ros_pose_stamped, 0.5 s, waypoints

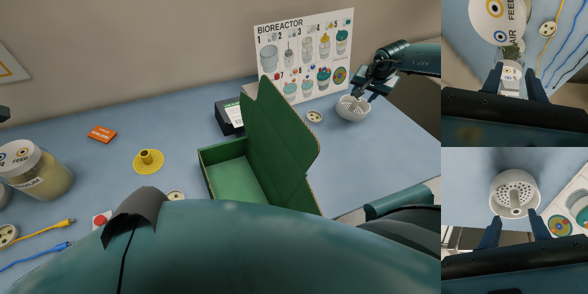R 490 -679 943, 24 -37 -90, 83 55 0, 48. L 481 408 1082, 9 47 -88, -98 20 0, 40. Base. Head -18 54. Camera 99 -23 1414, 56 -18 -80, -31 -95 0
right_pose: {position: {x: 0.4901, y: -0.6785, z: 0.9435}, orientation: {x: 0.461, y: 0.859, z: -0.107, w: 0.197}}
right_gripper: {position: 0.0477}
left_pose: {position: {x: 0.4807, y: 0.4082, z: 1.0818}, orientation: {x: -0.612, y: 0.751, z: 0.157, w: 0.190}}
left_gripper: {position: 0.0405}
base: {forward: 0.0000, left: 0.0000, turn_left: 0.000}
head: {pan: -0.314, tilt: 0.935}

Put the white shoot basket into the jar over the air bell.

right_pose: {position: {x: 0.5011, y: -0.6903, z: 0.8944}, orientation: {x: 0.461, y: 0.858, z: -0.109, w: 0.199}}
left_pose: {position: {x: 0.4807, y: 0.4081, z: 1.0818}, orientation: {x: -0.612, y: 0.751, z: 0.157, w: 0.190}}
base: {forward: -0.0002, left: 0.0000, turn_left: 0.000}
